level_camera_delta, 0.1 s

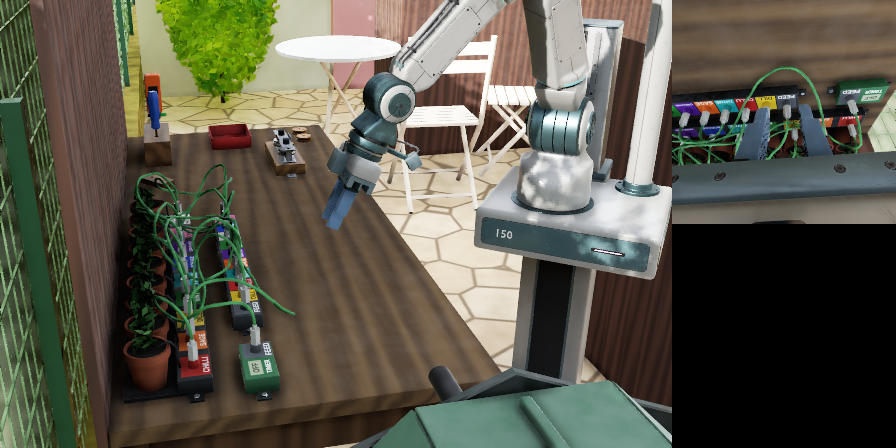R -8 515 1231, -42 90 -10, 22 0 -97, 29. Base. Camera 699, 0 39 92, 100 0 0

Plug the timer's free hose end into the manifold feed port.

R512488503501500494500 B500500500
